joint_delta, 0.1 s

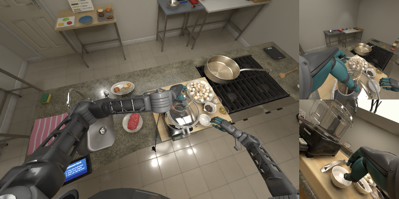R joints 7 56 -33 55 -22 60 58, 454 -453 1062, 35 42 -84, 53 64 55, 26, tips 15 26 124, 21 67 125, 4 68 125, -12 68 122. L joints 54 19 -68 113 26 -71 95, 477 -137 1368, 0 -62 -78, -100 1 -1, 89, tips 16 7 125, 21 -100 126, 4 -95 126, -13 -93 122. Torso joints 708. Base. Camera 219 10 1850, 41 7 -91, 17 -99 0

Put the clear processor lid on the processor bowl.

R499501500501500500500501t500499500i500500500m500500500r500501500 L504499499489524524471485t496475503i500517503m500511499r500504500 B500500500
